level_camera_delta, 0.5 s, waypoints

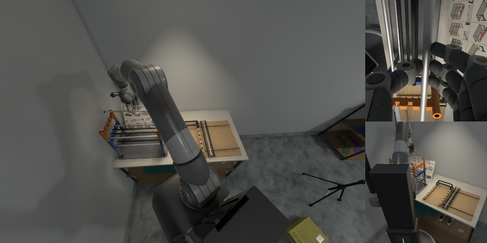R -357 628 633, 0 100 0, -5 0 100, 7, tips 0 -16 176, 30 14 178, 0 14 178, -30 14 178. Base. Head -35 50. Camera 1059, 0 77 64, 100 0 0

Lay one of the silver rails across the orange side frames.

R499541500500500500493t500515494i500491496m500493497r500492497 B500500500
